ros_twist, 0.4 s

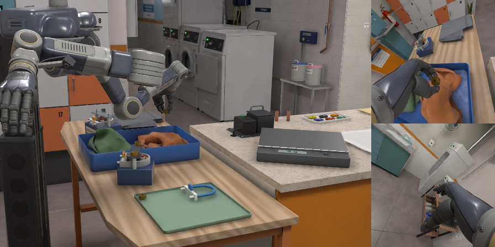R 89 -635 420, 0 -33 -94, 14 -93 33, 96, tips 15 -12 123, 21 106 124, 4 106 125, -13 107 122, -28 104 102. L 392 516 192, 12 13 -98, 78 -63 1, 19, tips 15 -29 124, 24 -64 125, 7 -63 126, -10 -42 56, -22 -42 51. Base. Camera 395 -1631 699, 4 97 -26, 100 -4 1

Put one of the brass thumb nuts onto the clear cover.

right_twist: {linear: {x: -0.011, y: 0.015, z: 0.008}, angular: {x: -0.01, y: 0.00, z: 0.00}}
right_gripper: {position: 0.096}
right_thumb: {thumb_x: 0.000, thumb_y: 0.000, thumb_z: 0.000}
right_index: {index_x: 0.000, index_y: 0.000, index_z: 0.000}
right_middle: {middle_x: 0.000, middle_y: 0.000, middle_z: 0.000}
right_ring: {ring_x: 0.000, ring_y: 0.000, ring_z: 0.000}
right_little: {little_x: 0.000, little_y: 0.000, little_z: 0.000}
left_twist: {linear: {x: -0.009, y: 0.012, z: -0.003}, angular: {x: -0.01, y: -0.01, z: 0.00}}
left_gripper: {position: 0.004}
left_thumb: {thumb_x: 0.000, thumb_y: 0.000, thumb_z: 0.000}
left_index: {index_x: 0.000, index_y: 0.000, index_z: 0.000}
left_middle: {middle_x: 0.000, middle_y: 0.000, middle_z: 0.000}
left_ring: {ring_x: 0.000, ring_y: 0.000, ring_z: 0.000}
left_little: {little_x: 0.000, little_y: 0.000, little_z: 0.000}
cmd_vel: {linear: {x: -0.199, y: 0.134}, angular: {z: 0.445}}
